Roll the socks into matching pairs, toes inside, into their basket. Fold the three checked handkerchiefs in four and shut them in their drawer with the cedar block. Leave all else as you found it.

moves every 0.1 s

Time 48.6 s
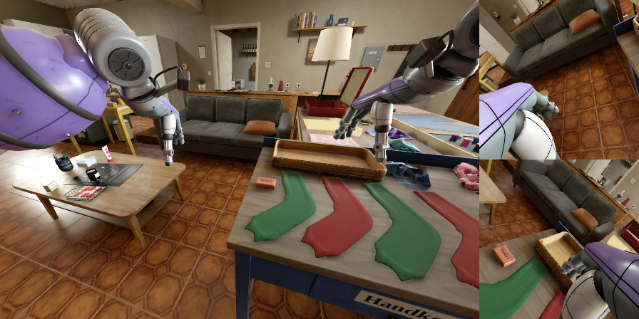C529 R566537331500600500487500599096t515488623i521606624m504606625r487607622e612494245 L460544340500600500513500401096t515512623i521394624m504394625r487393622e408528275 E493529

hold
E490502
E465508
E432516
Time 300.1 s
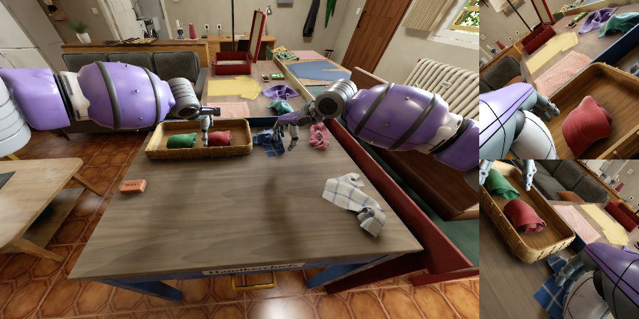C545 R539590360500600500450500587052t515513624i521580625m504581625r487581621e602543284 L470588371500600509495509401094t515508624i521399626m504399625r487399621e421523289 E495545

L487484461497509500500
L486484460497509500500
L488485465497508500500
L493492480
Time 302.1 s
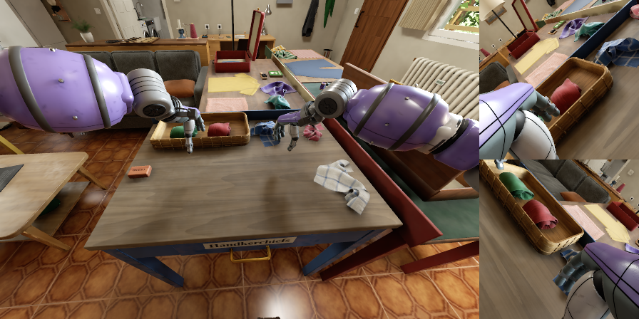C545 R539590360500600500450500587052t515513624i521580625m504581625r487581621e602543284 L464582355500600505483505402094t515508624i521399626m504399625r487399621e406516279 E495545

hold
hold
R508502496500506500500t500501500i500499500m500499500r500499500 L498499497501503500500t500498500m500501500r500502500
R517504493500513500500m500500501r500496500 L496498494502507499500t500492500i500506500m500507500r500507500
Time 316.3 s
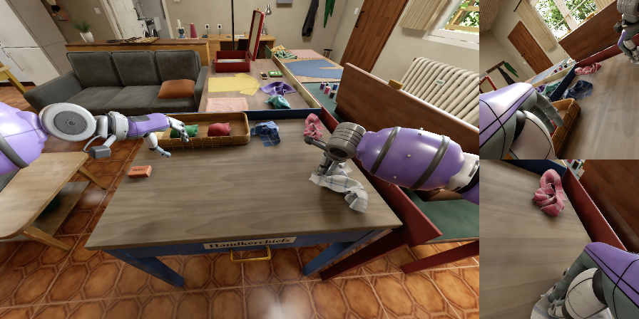C545 R576614347494600494562509578000t515538625i521551626m504551625r488547622e610550272 L453578341524594524434535434052t515487624i521420625m504420625r488419621e384527254 E495545

Rt500508498i500496499m500499500
Rt501515495i499492497m500497498
Rt501522492i499489495m500496497
Rt502523491i499488495
hold
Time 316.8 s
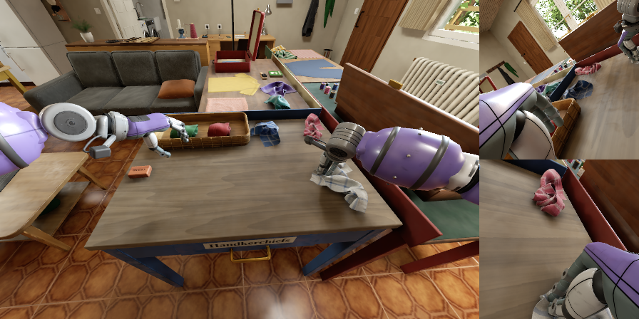C545 R576614347494600493562509578000t516539625i522551626m504550625r488547622e610550272 L453578341525594524434535434052t515487624i521420625m504420625r488419621e384527254 E495545

hold
R500499499t501521492
R500495499500499499500
R500492500501500499500
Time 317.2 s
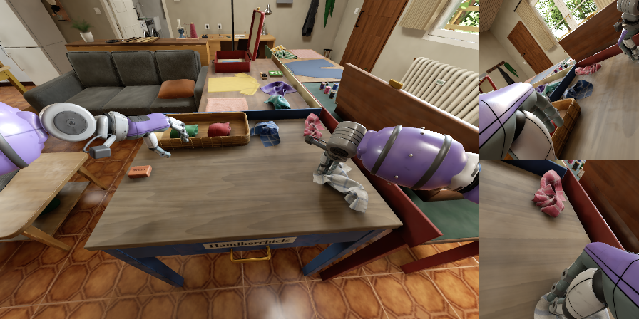C545 R576612346495600493561508579000t515542625i523551626m504550625r488547622e611549272 L453578341524594524434535434052t515487624i521420625m504420625r488419621e384527254 E495545

R500491500
R500491500501500499500
R500491500
R500491500
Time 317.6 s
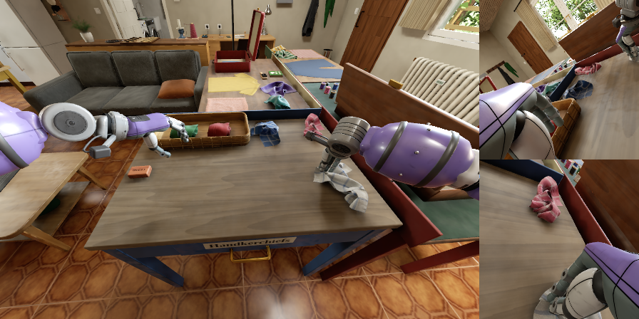C545 R576609346496600495562507578000t515542625i523551626m504550625r488547622e611548271 L453578341524594524434535434052t515487624i521420625m504420625r488419621e384527254 E495545

R500490500501500500500
R500490500
R500491500
R499495500500500499500
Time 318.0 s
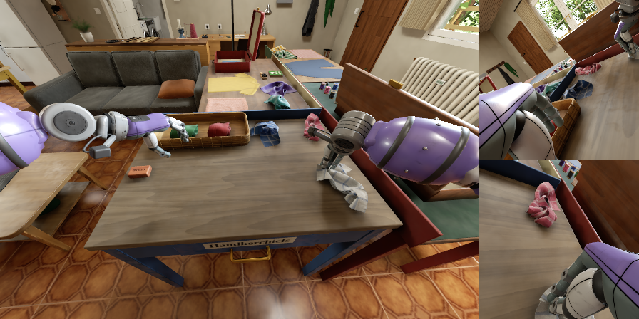C545 R576604347496600496562506578000t515542625i523551626m504550625r488547622e612547271 L453578341524594524434535434052t515487624i521420625m504420625r488419621e384527254 E495545

hold
hold
R500500500
R500498500
R498491500502497500500
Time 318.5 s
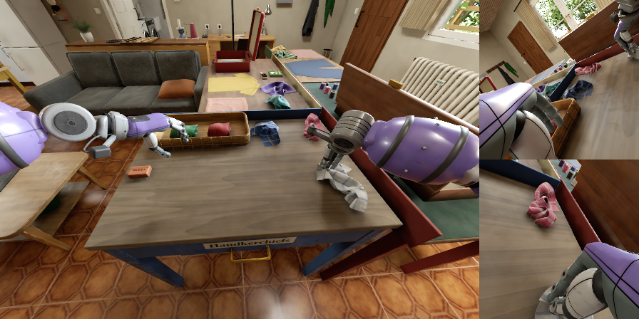C545 R576604347497600496562505579000t515542625i523551626m504550625r488547622e611547271 L453578341524594524434535434052t515487624i521420625m504420625r488419621e384527254 E495545

R495483500503495499500
R494479499503495498500
R495479500503494498500
R495479500503494498500
